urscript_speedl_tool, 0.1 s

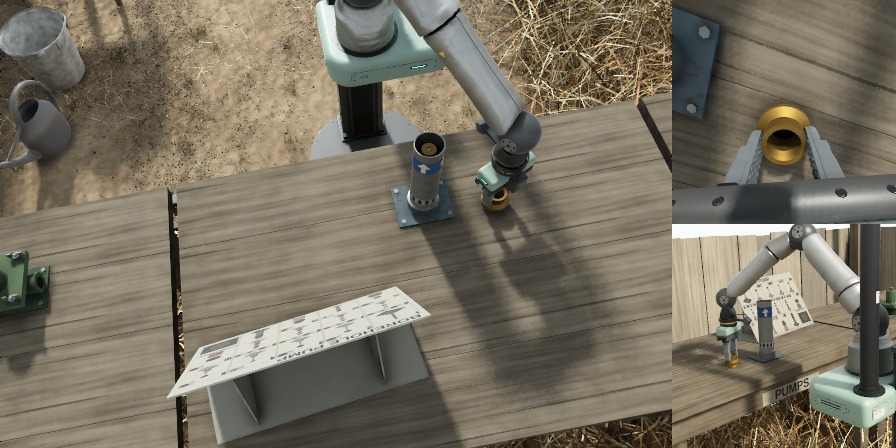R 262 1084 605, 0 100 0, 83 0 56, 41. Base. Camera 1124, -7 89 45, 100 8 0

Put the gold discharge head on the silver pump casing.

speedl(in_tool([0.000, 0.000, -0.060, 0.00, 0.00, -0.09]), a=5)
rq_move(196)
set_base([0.000, 0.000, 0.00])
